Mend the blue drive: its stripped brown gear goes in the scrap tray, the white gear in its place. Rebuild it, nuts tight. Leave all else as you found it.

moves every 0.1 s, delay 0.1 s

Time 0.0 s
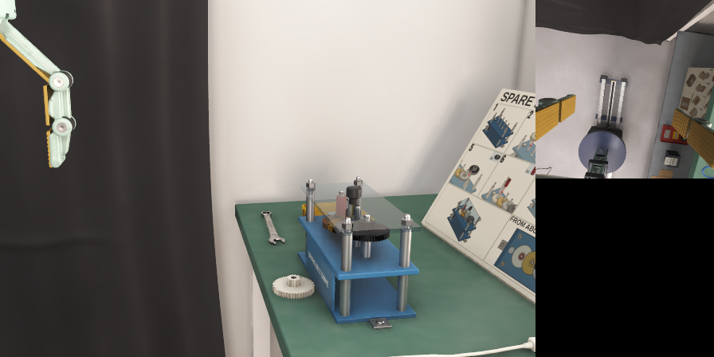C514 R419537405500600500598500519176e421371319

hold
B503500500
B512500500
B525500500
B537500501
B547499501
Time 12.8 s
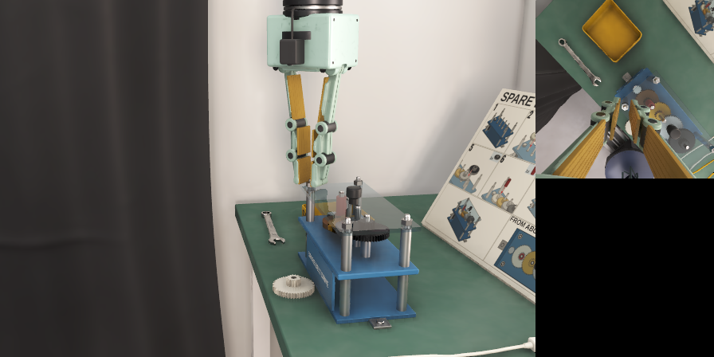C514 R519553472500600500567500426020e474397390

R500500500500542500500
R500500500500543500500
R500500500500543500500
R500500500500543500500
R500500500500543500500
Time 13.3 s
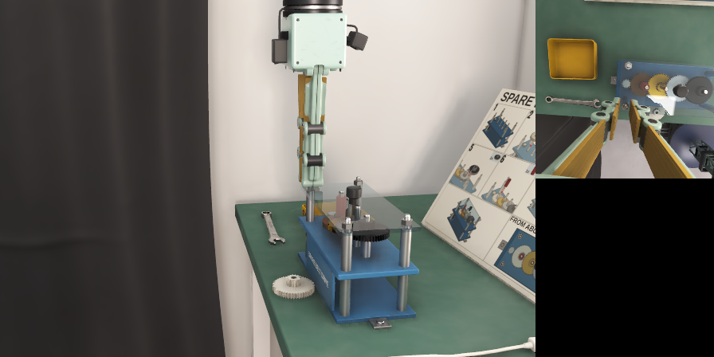C514 R519553472500600500496500400020e474397390

R500500500501543500500
R500500500501543500500
R500500499500543500500
R500500500500542500500
R500500500500543500500
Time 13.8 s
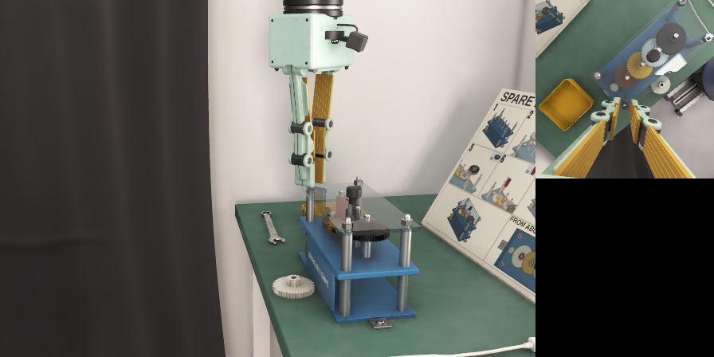C514 R519553472500600500427500432020e474397390

R500500500500541500480
R500500500500527500500
R500500500500511500500
hold
hold
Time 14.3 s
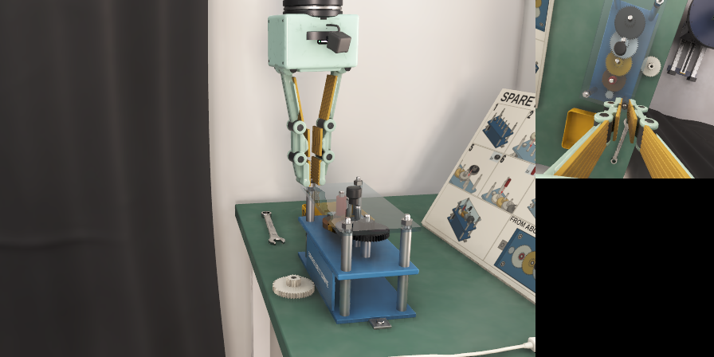C514 R519553472500600500406500466012e474397390

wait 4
R500499499
hold
hold
R500499499500483500500
R500499499500466500500
R500499499500457500500
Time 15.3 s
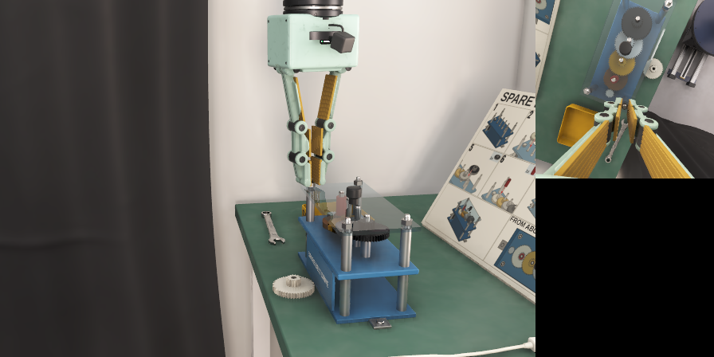C514 R519553472500600501416501445012e474396390

R500499500499456500500
R500499500499456500500
R500499500500457500500
R500499499501457500500
R500500500500457500500
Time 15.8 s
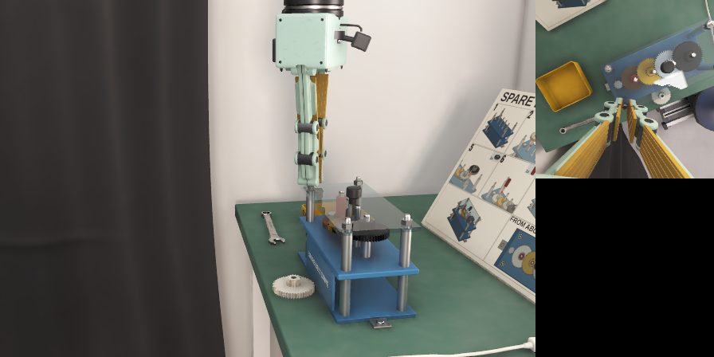C514 R519553472500600501480501402011e474396389

R500500500499457499500
R500500500499457499500
R500500500500457500500
R500500500500457500500
R500500500500457500500
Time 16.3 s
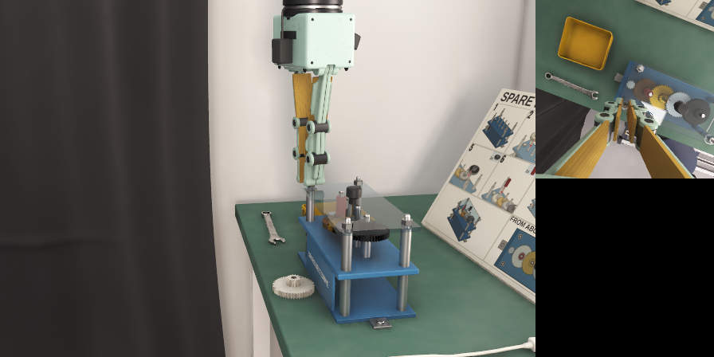C514 R519553472500600500554500416011e474396390

R500500500500457500500
R500500500500457500500
R500500500500458500500
R500500500500458499500
R500500500500457500500
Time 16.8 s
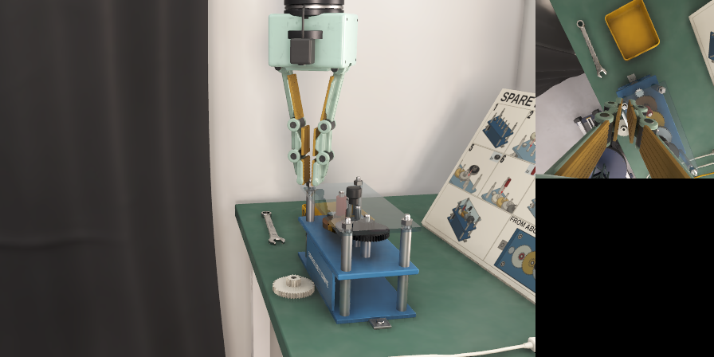C514 R519553472500600501598500478011e474396390

R500500500499456500500
R500500500500457500500
R500500500501457500500
R500500500500457500500
R500500500499457500500
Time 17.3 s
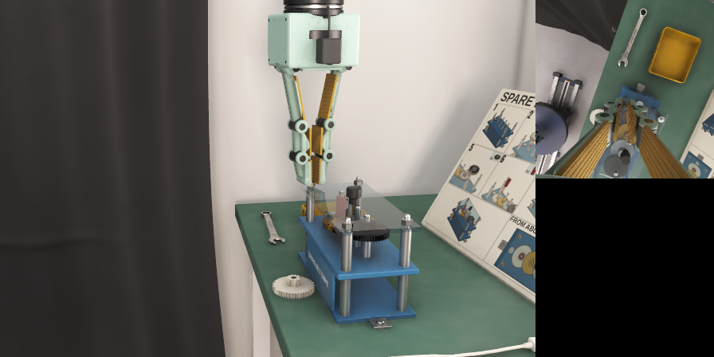C514 R519553472500600501584500554011e474396389

R499500500499457499500
R499500500501457500500
R499500500501458501500
R500500500500458501500
R500500500499457500500
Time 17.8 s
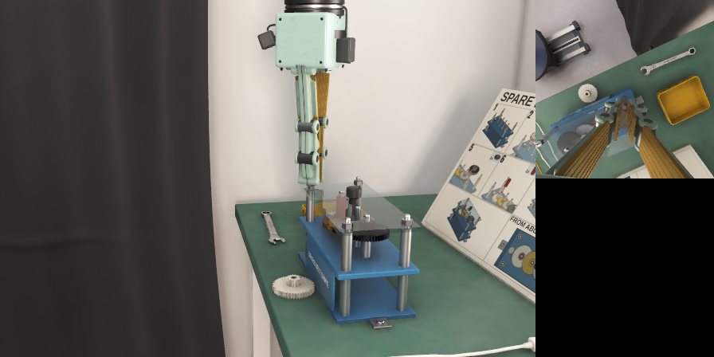C514 R519553472499600500523500597007e474396389

R500501500500457499500
R499501500501457499500
R499501500501456500500
R500501500500456500500
R500501500500457500500
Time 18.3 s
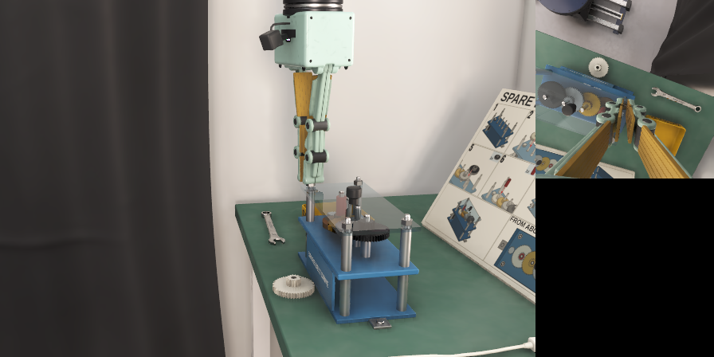C514 R519553472500600500448500585007e474396390

R500501500501464500513
R500501500499480499500
R500501500
hold
hold
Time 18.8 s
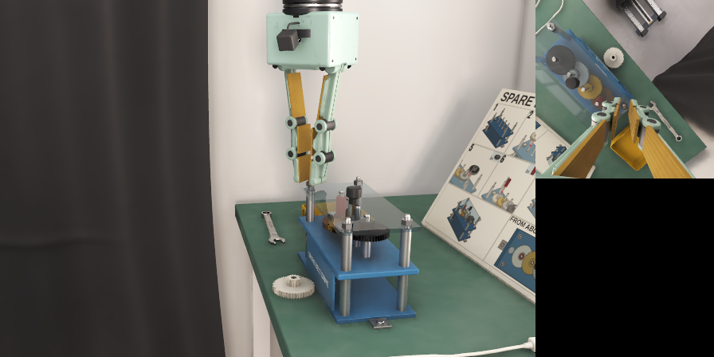C514 R519553472500600500423500564020e473396390

hold
R500499500500508500500
R500500500500524500500
R500500500500538500500
R500500500500543500500
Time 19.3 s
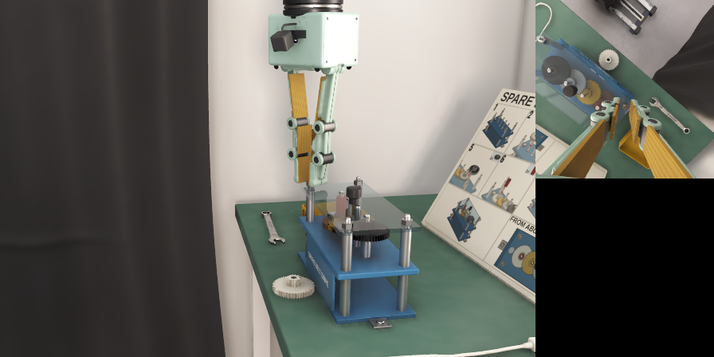C514 R519553472500600500445500584020e474396390

R500500500500543500500
R500500500500543500500
R500500500500544500500
R500500500500543500500
R500500500500543500500
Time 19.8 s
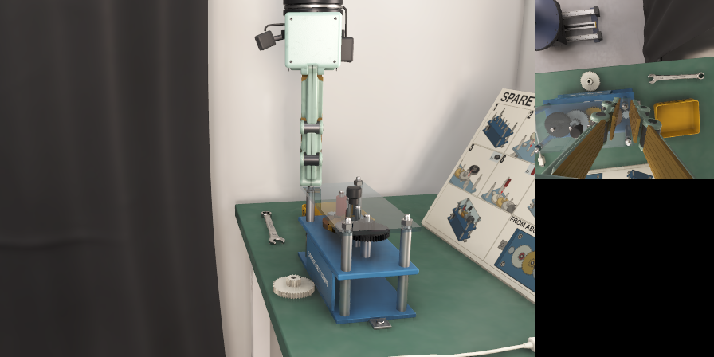C514 R519553472500600500521500598020e474396390

R500500500500543500500
R500500500500543500500
R500500500500542500500
R500500500500543500500
R500500500500543500500
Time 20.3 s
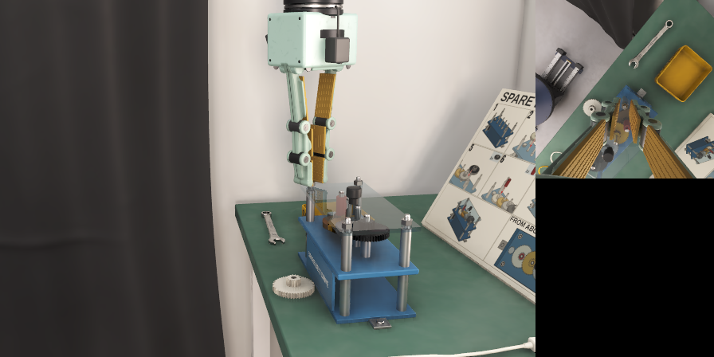C514 R519553472500600500583500555020e474396390

R500500500500543500500
R500500500500543500500
R500500500500543500500
R500500500500543500500
R500500500500543500500
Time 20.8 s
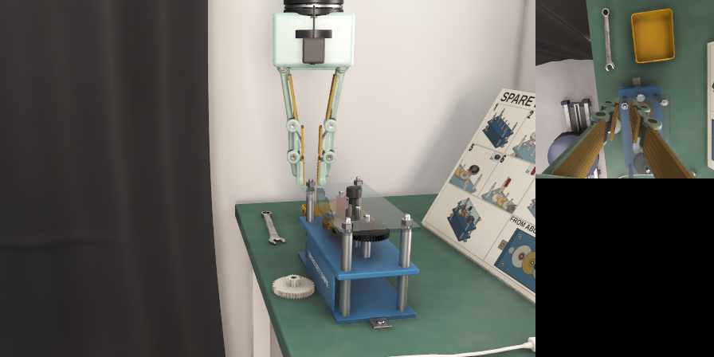C514 R519553472500600500598500480020e474396390

R500500500500543500500
R500500500500542500500
R500500500500542500500
R500500500500543500500
R500500500500543500500
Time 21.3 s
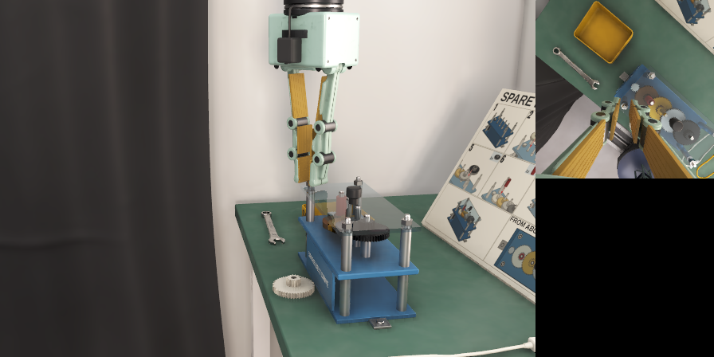C514 R519553472500600500556500417020e474396390

R500500500500543500500
R500500500500543500500
R500500500500543500500
R500500500500543500500
R500500500500543500500
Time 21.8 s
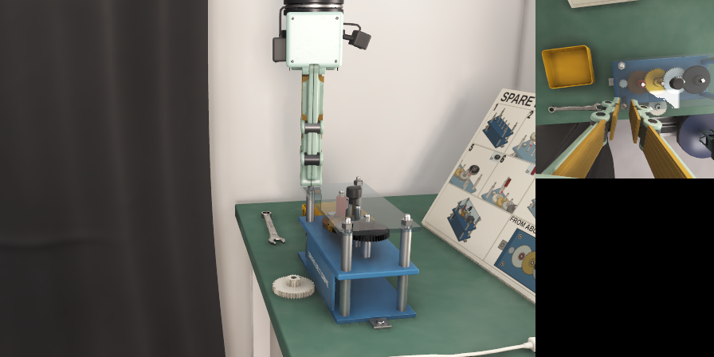C514 R519553472500600500482500402020e474396390

R500500500500542500500
R500501500500542500500
R500501500500543500500
R500500500500543500500
R500499500500542500480
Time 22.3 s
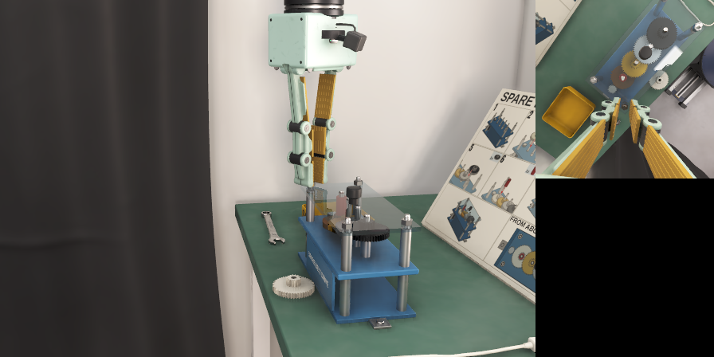C514 R519553472500600500418500443020e474397390

R500500500500529500500
R500500500500513500500
hold
hold
hold
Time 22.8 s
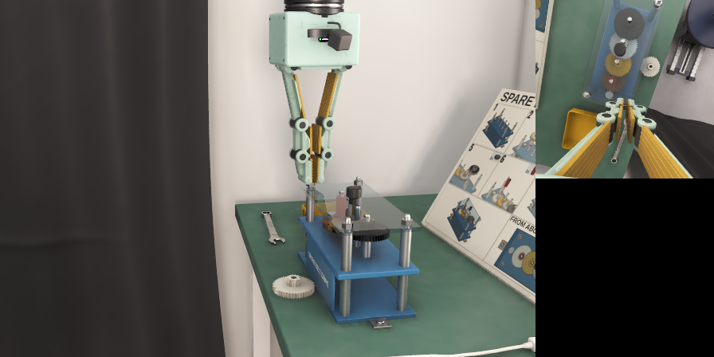C514 R519552472500600500406500466006e474396390

hold
hold
R500501500500499500517
hold
hold
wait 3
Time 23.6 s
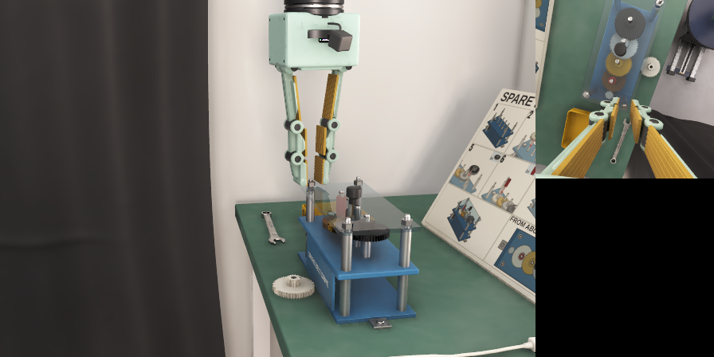C514 R519553472500600500406500466024e474396390

hold
R500501500
R500501500500500500476
hold
hold
hold
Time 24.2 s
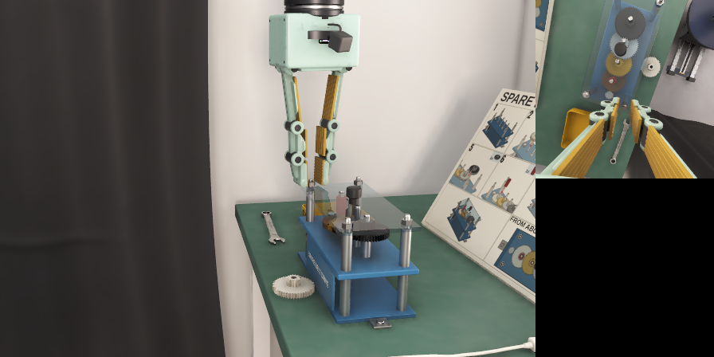C514 R519553472500600500406500466014e474397390

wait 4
R500500500
hold
hold
hold
R500500500500500500517
hold
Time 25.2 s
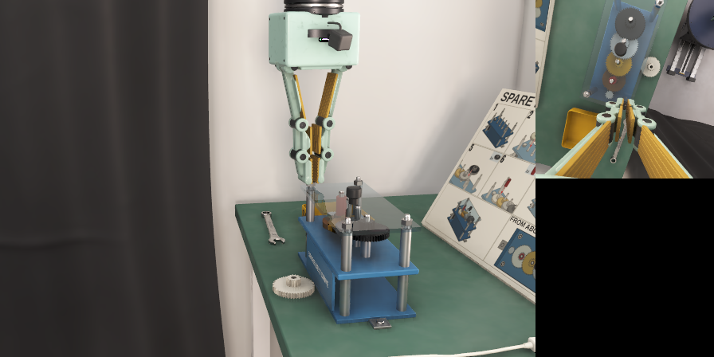C514 R519553472500600500406500465007e474396390

hold
hold
hold
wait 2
R500502500
R500504499500500500476
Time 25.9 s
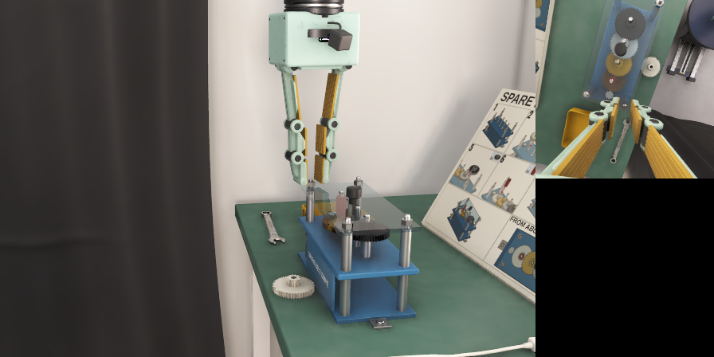C514 R519553472500600500406500465024e474396390

hold
hold
hold
hold
hold
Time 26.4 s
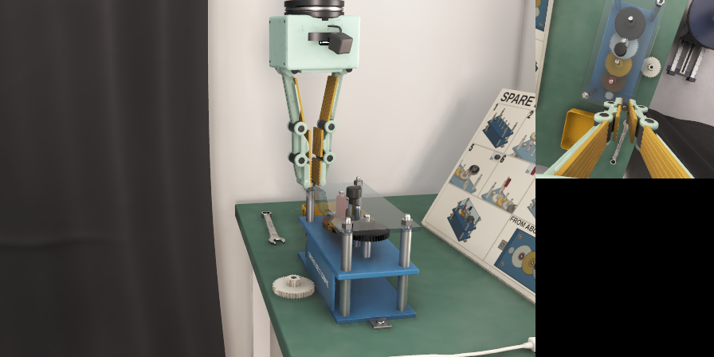C514 R519554471500600500406500465012e474397390

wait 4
R499500501
hold
hold
R499500501500483500500
R499500501500466500500
R499500501500457500500
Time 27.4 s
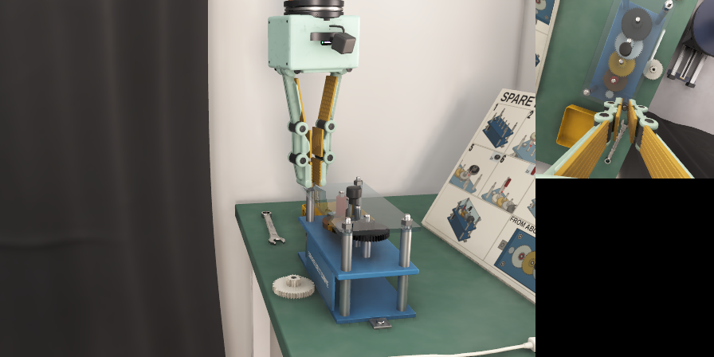C514 R519554471500600500416500445012e474397390

R499500501500456500500
R499500500500456500500
R499500500500457501500
R499500500500456501500
R498500500500456500500
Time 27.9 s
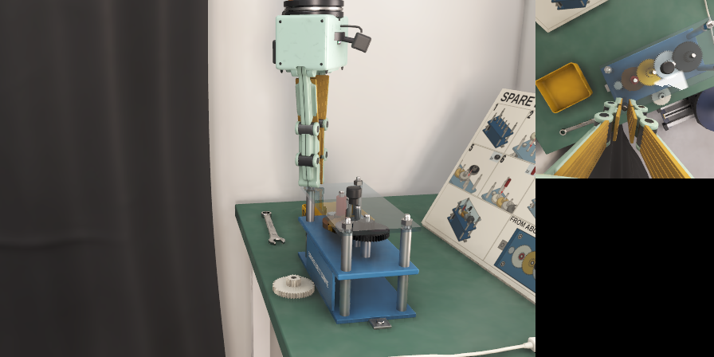C514 R520554472500600500479500402012e474397390

R498500500500457500500
R498500500500457500500
R498500500499456501500
R498500499499456500500
R498500499499456500500
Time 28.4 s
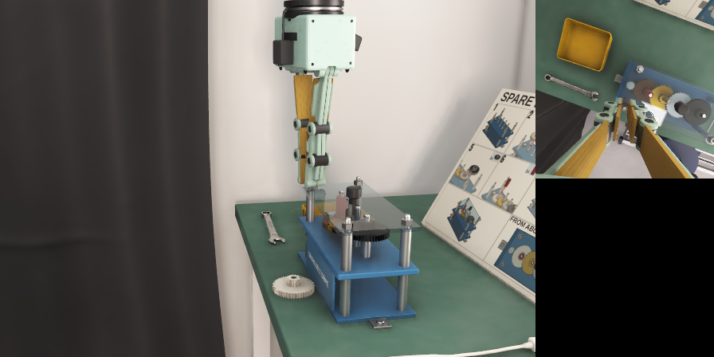C514 R519554472501600500554500416012e474397390

R498500499500456501500
R499500499500456501500
R499500499499456500500
R499500499499457500500
R499500499499457500500
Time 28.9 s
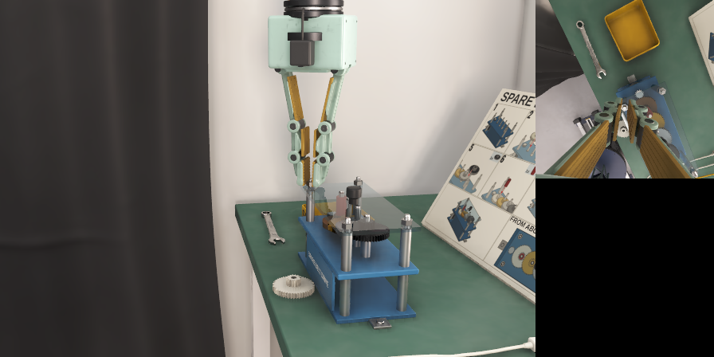C514 R519554472500600500598500478012e474397390

R499500499500457500500
R499500499500456500500
R499500499500456500500
R500500499499456500500
R500500499499457500500
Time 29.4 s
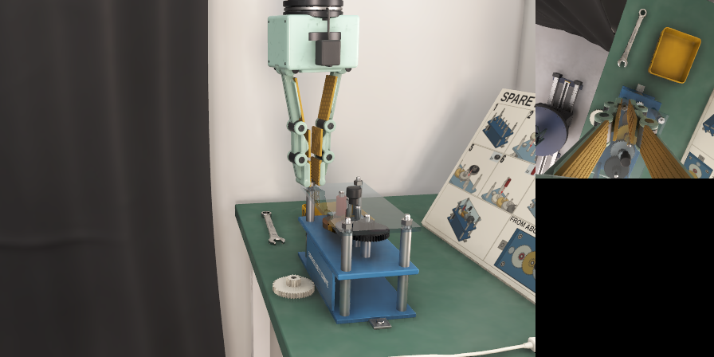C514 R519553472500600501585499553012e474397390

R500500499499457500500
R500500499500457500500
R500500499500456500500
R500500499500457500500
R501500499500457500500
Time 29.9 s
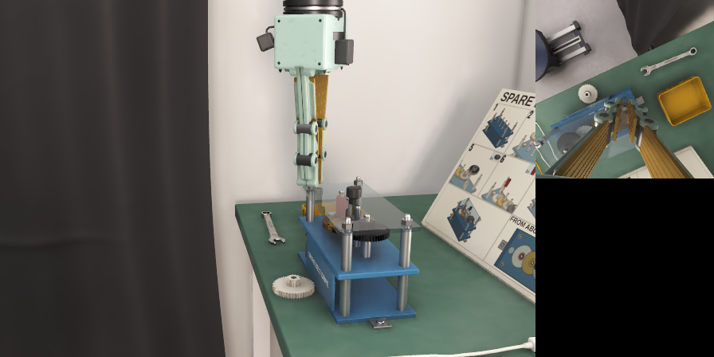C514 R519553472500600500523500597012e474397390

R501500499500457500500
R501500500500457500500
R500500500500457499500
R500500500500457499500
R501500500500457500500
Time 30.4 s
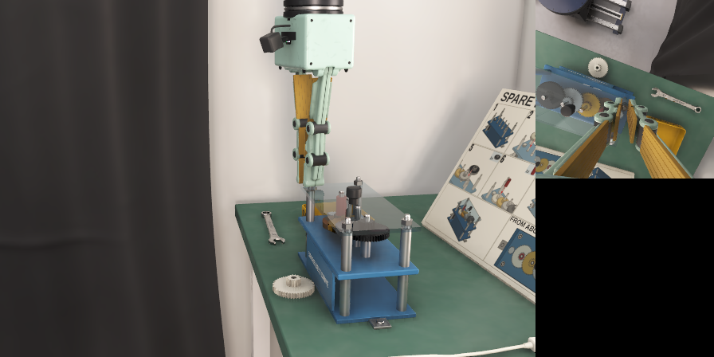C514 R519553472500600500448500585012e474396390

R501500500500465500510
R501500500500482500508
R500500500500495500500
R500500500500500500500
R500500500500508500500
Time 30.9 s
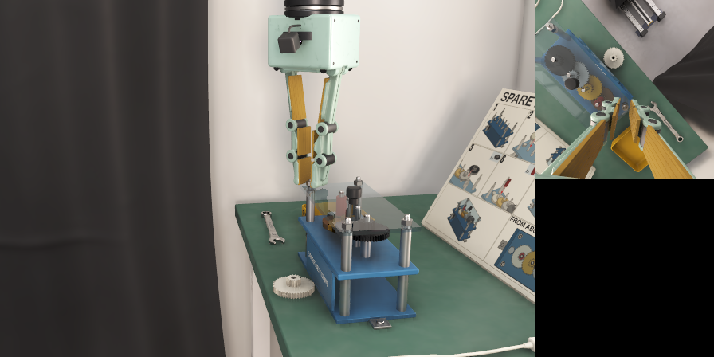C514 R519553472500600500423500564020e474397390

R500500500500524500500
R500500500500537500500
R500500500500543500500
R500499500500543500500
R500500500500542500500
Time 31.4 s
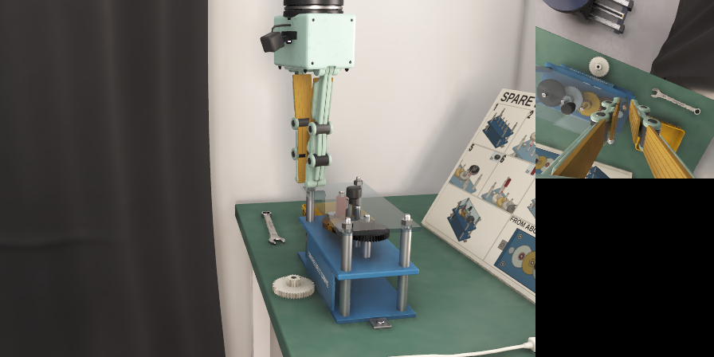C514 R519553472500600500473500596020e474397390

R500500500500542500500
R500500500500543500500
R500501501500542500500
R499500500500542500500
R500500500500542500500
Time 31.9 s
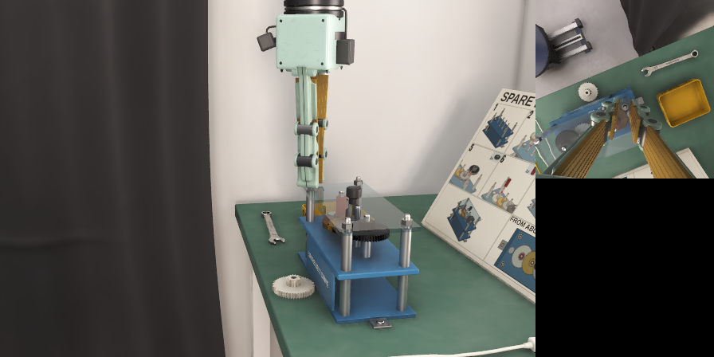C514 R519553472500600500548500588020e474396390

R500500500500542500500
R500500500500542500500
R500500500500542500500
R500500500500543500500
R500500500500542500500
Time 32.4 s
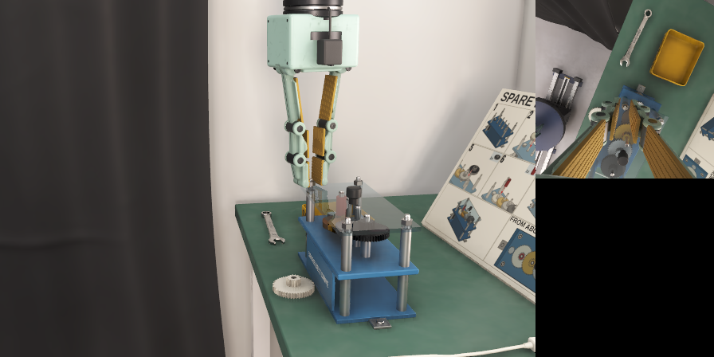C514 R519553472500600500595500530020e474396390

R500500500500542500500
R500500500500542500500
R500500500500542500500
R500500500500542500500
R500500500500543500500
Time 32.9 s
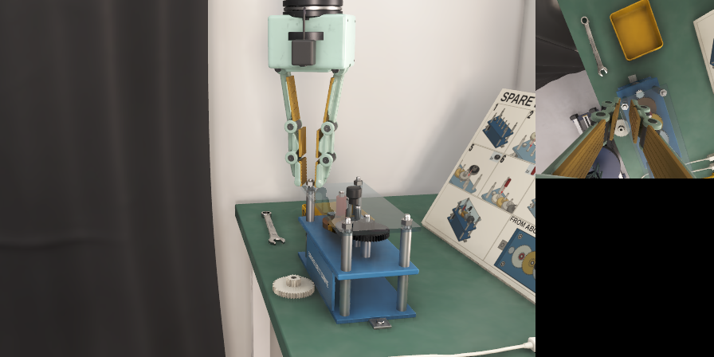C514 R519553472500600500590500456020e474396390

R500500500500543500500
R500500500500542501500
R500500500500542500500
R500500500500542500500
R499500500500542500500
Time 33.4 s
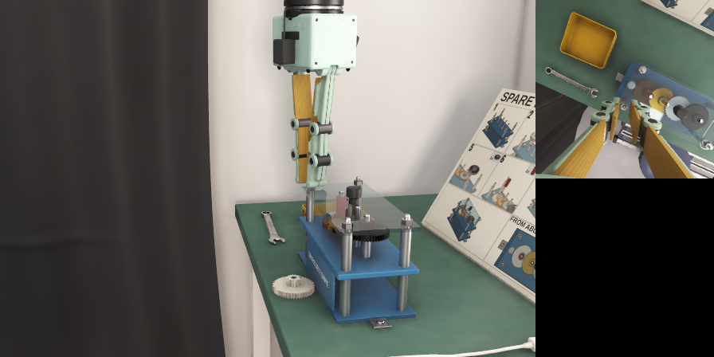C514 R519553472500600500533500406020e474397390

R500500500500542500500
R500500500500538500480
R500500500500523500500
hold
R500500500500501500500
